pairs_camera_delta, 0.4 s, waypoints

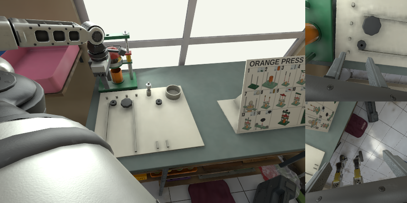R 465 -8 187, 0 67 74, 75 49 -44, 110. L -195 -84 621, 1 67 74, 4 74 -67, 44. Base. Head 41 48. Camera 540, 0 -67 -74

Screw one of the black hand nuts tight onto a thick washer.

R: position x=+0 y=+0 z=+0 | L: position x=+4 y=+64 z=+45 rotation rx=+0.0 ry=+0.7 rz=+1.7 | base forward=+0 left=+0 turn_left=+0.0
